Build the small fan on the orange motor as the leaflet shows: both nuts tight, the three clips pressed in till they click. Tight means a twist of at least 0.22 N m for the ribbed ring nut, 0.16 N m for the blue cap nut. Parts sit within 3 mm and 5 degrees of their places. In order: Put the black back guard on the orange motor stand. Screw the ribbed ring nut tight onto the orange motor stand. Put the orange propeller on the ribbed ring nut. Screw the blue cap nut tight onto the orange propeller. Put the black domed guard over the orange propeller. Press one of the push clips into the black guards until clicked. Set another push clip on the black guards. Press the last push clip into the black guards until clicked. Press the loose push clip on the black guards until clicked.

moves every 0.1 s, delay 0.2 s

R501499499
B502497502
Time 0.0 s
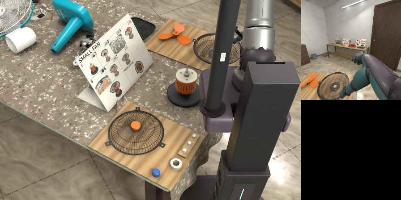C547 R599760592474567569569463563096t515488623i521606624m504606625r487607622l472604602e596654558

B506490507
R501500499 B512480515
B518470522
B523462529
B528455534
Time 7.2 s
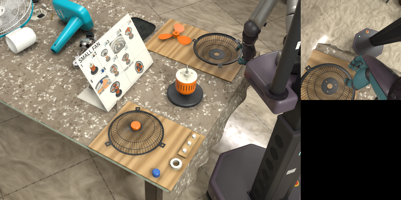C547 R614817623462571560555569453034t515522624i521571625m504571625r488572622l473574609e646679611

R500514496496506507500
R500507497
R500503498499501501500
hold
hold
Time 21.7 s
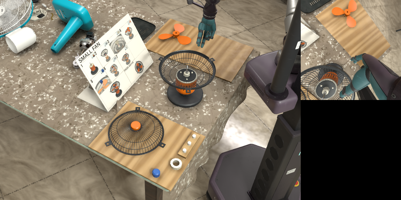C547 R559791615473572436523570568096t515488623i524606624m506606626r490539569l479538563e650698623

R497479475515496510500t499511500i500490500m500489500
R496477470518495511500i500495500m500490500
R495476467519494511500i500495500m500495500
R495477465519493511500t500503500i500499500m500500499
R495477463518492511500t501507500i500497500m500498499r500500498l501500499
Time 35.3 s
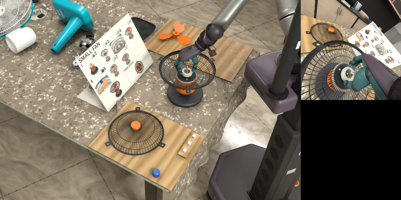C547 R542804580500600500400500500041t514517624i523573625m506572625r490543556l478542551e621687613

R502500497500565500500
R501501497500566499500t505523495i499491498e447524482
R501501497500566499500
R501500497500565499500
R501500497500565499500e463528484
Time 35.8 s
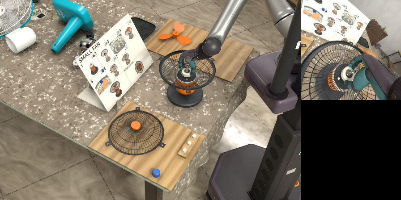C547 R542804580499600499447501585041t513517624i523573625m506573625r490543556l478542551e604698612

R500500497500565499500
R500501497500565499500
R500501498500565500500e481517489
R500501498500565500500t505521496i499488498e487512492
R500500498500566500500
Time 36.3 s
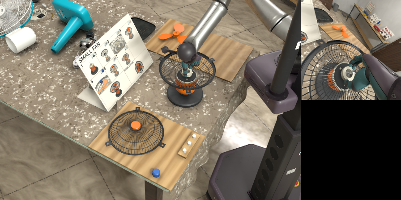C547 R542804580500600500544500590041t514518624i524574625m506574625r490543556l478542551e588709606

R499500499499566500500
R499500499499566500500
R500501500499565500500
R500501500500565501500
R500501500500565501500e532514529
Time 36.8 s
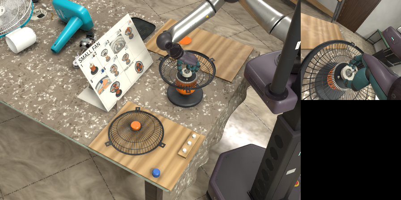C547 R542804579500600500599500511041t517518624i524575626m506574625r490543556l478542551e587715607

R500500500500566500500
R501500500499566500500
R501501500499566500500
R501500500500565501500
R502500500500557501500t501521495e549494521
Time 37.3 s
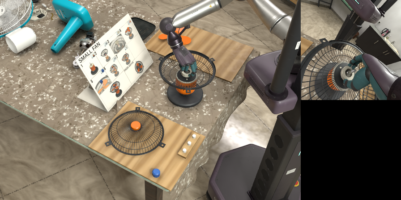C547 R542804580500600500562500422041t517518624i524574626m507573625r490543556l478542551e600719618

R502500500499546501500e542501517
R502500499499528501500
R501500499499514500500
hold
hold
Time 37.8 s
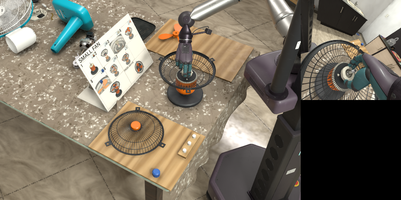C547 R542804580500600500488500401041t515517624i524574626m506573625r490543556l478542551e620717626

hold
R502500499500499501500t501512498i499494499m500495499
R502500499501498501500t500501500i500499500m500499500
R502499499501493500500t500498500i500502500m500502500
R501498499500486500500t500497500i500504500m500504500
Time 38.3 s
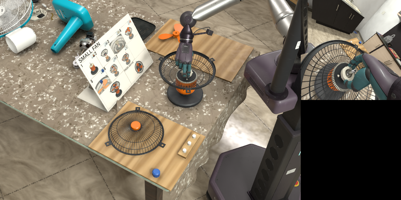C547 R542804580500600499485499401042t515517624i524574626m506573625r490543556l478542551e621717626

R501499500500475500500t500494500i500509500m500508500r500499502l500499501
R501499500500464500500i500507500m500507500r500498504l501498503
R501499499500452500500t500498500i500504500r501497505l501498506
R501499499500443500500t500501500r500499506l500499504
R501499499500439500500r500500504l500500502
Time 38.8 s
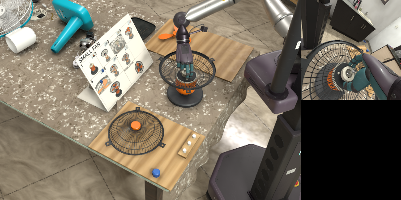C547 R542804580500600500520500402057t515510624i524582626m506581625r490541559l478540553e615720625

R501499499501437500500r500501503l500500502
R501499499501437500500r500500502
R501499499501437500500r500500502
R501499499501437500500l501500501e471483472
R501499499501436500500r500499501l501500501
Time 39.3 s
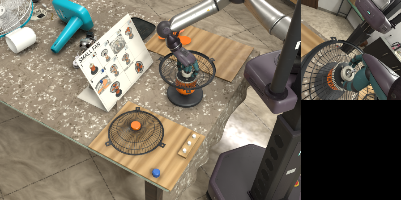C547 R542804580499600499591500459056t515511624i524582626m506582625r490541564l478540558e595722615

R501498500501436500500
R502498500501437500500l500499501
R502499500501437500500
R501499499501437501500
R501499499501437501500
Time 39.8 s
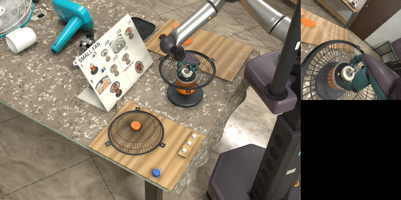C547 R542804580500600499584501554056t515511624i524582626m506582625r490540566l479539559e586714606

R501499500501438500500
R502499500501438500500
R502499500500438500500e528477513
R502499499500437501500
R502499499500437501500
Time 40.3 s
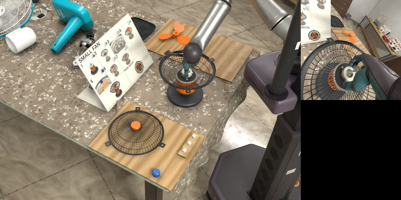C547 R542804580500600500502500600056t515511624i524582626m506582625r490540566l478539559e591703605

R502499499500437501500e547481520
R502499499500438500500
R502499500500438501500
R501498500499437501500e543483508
R501499500499437501500
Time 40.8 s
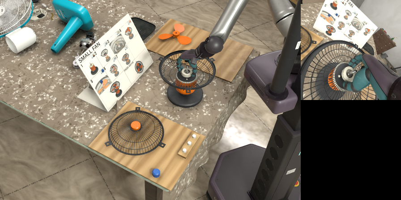C547 R542804580501600500418500557056t515511624i524582626m506582625r490540566l478539559e609693613

R501499501499437501500
R500498501499438501500
R500498501499438501500
R500498501499438500500
R501499501499437500500
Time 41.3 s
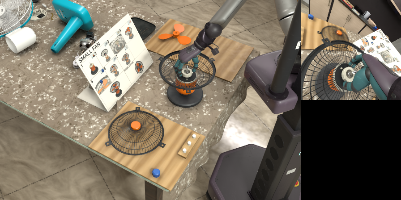C547 R542804579500600501407500463056t515511624i524582626m506582625r490540566l478539559e618683610

R501499501500437499500e466516492
R501499501500437499500
R500499500500438499500
R500499500500440499500e462524489
R500499500500448499500
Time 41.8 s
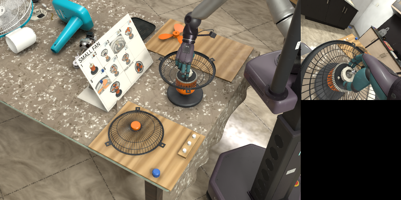C547 R542804579499600500480500402056t515511624i524582626m506582625r490540566l478539559e605686605

R500499500500459499500
R499499500500475500500
hold
R500499499500497500500
hold
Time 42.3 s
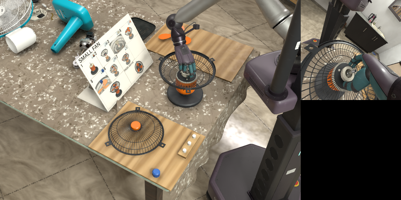C547 R542804580499600500544500410056t515511624i524582626m506582625r490540566l478539559e592693601

R501499499
Rt500505500i500495500m500495500
R501499500500501500500
R501499499500502500500t500505500i500495500m500495500
R501499499500503500500t500504500i500494500m500495500
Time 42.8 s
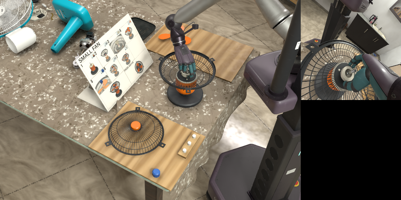C547 R542804580500600500546500411051t515514624i524580626m506579625r490540566l478539559e592694601

R501499499500505500500t499504500i500494500m500495500
R501499499500513500500t500499500i500497500m500495500
R501499500500523500500t500501500m500499500
R502500500500539500500t501509499i499495499m500497499r500500499l500500499
R502500500500552500500t502518497i498491498m500495498r500500497l501500497e529480510
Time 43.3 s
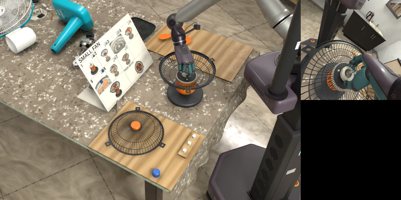C547 R542804579500600500535500406044t515515625i525575626m506573625r490540566l478539559e593693601

R502499500500561500500t503522496i498489498m500492498
R502499500500564500500m499492498r500500497l501501497
R502499499500565501500t504522496i499489498m499491498r500500497l501501497
R502499499500565501500
R502499499500566501500r500500497l500500498
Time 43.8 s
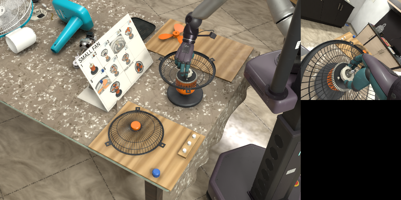C547 R541804580500600500454500411041t514517624i524573626m506572625r490540562l479539556e605685605

R502499499499565500500
R503499498499564500500m500493498r500501497l500500498e527524529
R503499498500563500500
R503499497500563500500
R502499497500564500500t505522495r500501499l500501499e472531507
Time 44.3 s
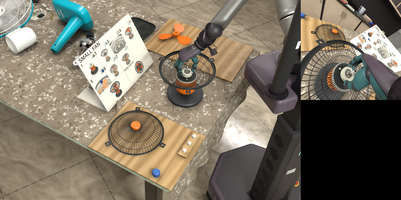C547 R541804580500600499402500482041t514516624i524572626m506571625r490540559l479540553e619684611

R501499496500564500500
R501499496501564500500e448524487
R500499496501565500500m500491497r499501499l500501499e446523482
R500499496501565500500e450525481
R500499496500565499500
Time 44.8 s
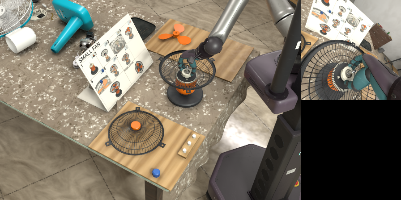C547 R542804581500600499439500579041t513517624i524573626m506572625r490541557l478541551e609697614

R499499496500565499500
R499499497500565499500t506521496i499488498r500501499
R499499497500565500500
R499499497500565500500e482515489
R499499498500565500500
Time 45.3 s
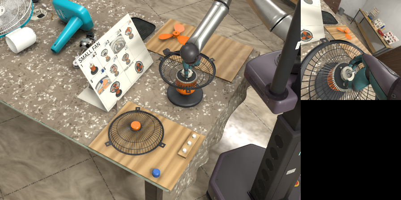C547 R543804580500600500535500594041t514518624i524574626m506572625r490542556l478542551e590708607

R498499498500565500500
R498499499499565500500
R499499500499565501500
R499499500499565501500
R499499500500565500500
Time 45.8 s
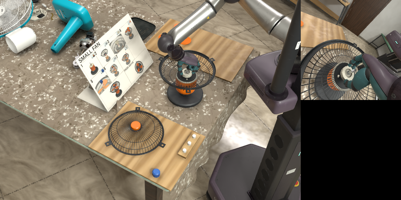C547 R542804579500600500598500521041t515518624i524574626m506573625r490543556l478542550e586715606

R499499501500565500500e531512527
R500499501500566500500
R501499501499566501500
R501499501499566501500
R501499501500564501500
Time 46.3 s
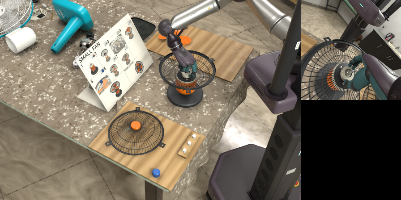C547 R542805579500600500577500436041t515518624i524574626m506572625r490543556l478542550e597720616

R501499500500556500500
R502499500499545500500e541494515
R502499500499529501500
hold
hold
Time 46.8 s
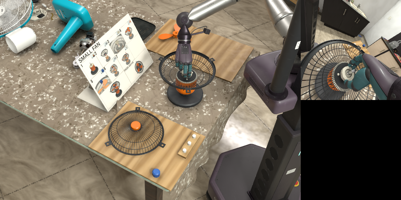C547 R541805580501600500492500400041t514517624i524573626m506572625r490543556l478542550e617716625

hold
R502499499t504517497i498490498m500493498
R502499499500498500500t502507499i499496499m500497499
R502499499500493500500t500499500i500501500m500501500
R502499499500486500500t500497500i501503500m500503500
R502499499500474501500t500496500i501505500m500505500
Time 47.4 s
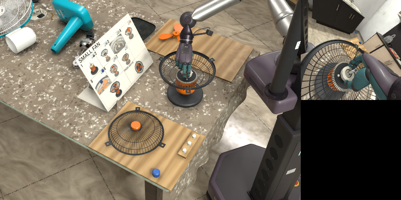C547 R542805580500600499485499401041t514517624i524574626m506573625r490543556l478542550e620717626

R501499499501463501500t501493500i500509500m500509500r500499502l500499501
R500500499501452501500t501496500i500506500m501507500r500498506l501498505
R500500499501444500500t501499500i499503499m501503500r500499505l500499504
R500500499500439500500i500499499r500499507l501499506
R500499499500437500500
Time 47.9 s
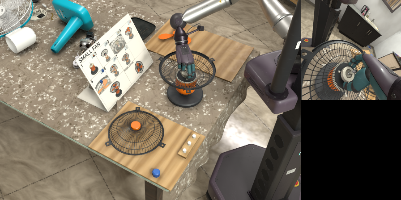C547 R542805580499600500536500407057t515510624i524583626m506582625r490541559l478540554e611720623

R501499499501436500500t500501500r500499504l501499504
R501499499501436500500r500500502l500500502
R501499499501436500500
R501499499501437500500e476480474
R501499499501437500500
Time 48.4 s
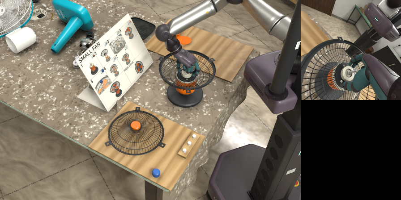C547 R542805580499600499595501468055t515511624i524582625m506582625r490540565l479539559e592721612

R501499500501437500500
R501499500501437500500
R501499500501437501500
R501499499501437501500
R502499499501437500500
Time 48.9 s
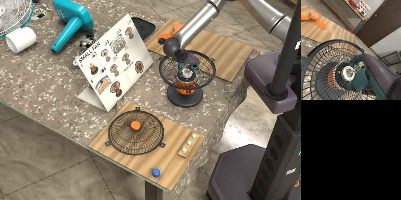C547 R542805580500600499572501569055t515512624i524582625m506582625r490540566l479539559e586712605

R502499499501437500500
R502499499500437500500
R501499500500438501500e535478517
R501499500500438501500
R502499499500438501500
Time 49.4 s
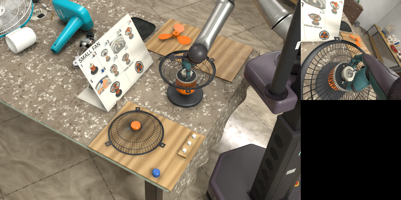C547 R542805580500600500482500598055t515512624i524582625m506582625r490540566l479539559e593700606

R502499499500437501500e549482519
R502499499500437501500
R501499500499437501500e543484511
R501499500499437501500
R501498501499437501500
